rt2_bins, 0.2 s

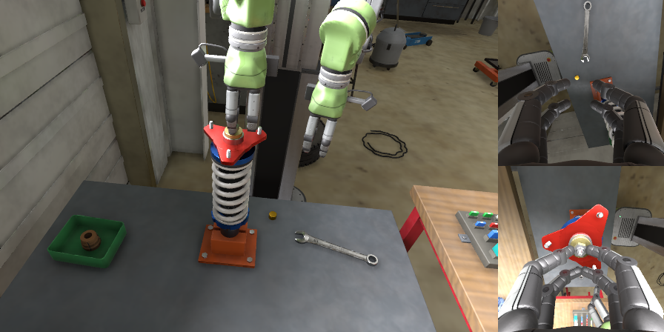R 585 -51 406, 0 0 -100, -100 -10 0, 14, tips 18 -16 146, 18 14 146, -18 6 143, -18 -6 143. L 491 111 322, 0 0 -100, 98 -20 0, 33, tips 18 24 146, 18 -24 147, -18 -24 146, -18 24 146. Base. Camera 1073 21 726, -75 -8 -65, -16 98 6

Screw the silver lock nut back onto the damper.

0 134 127 128 128 128 43 255 127 129 127 128 127 127 128 126 127 128 130 127 128 128 128 128 128 128 189 128 128 128 128 128 128 128 128 128 128 128 128 128 128 128
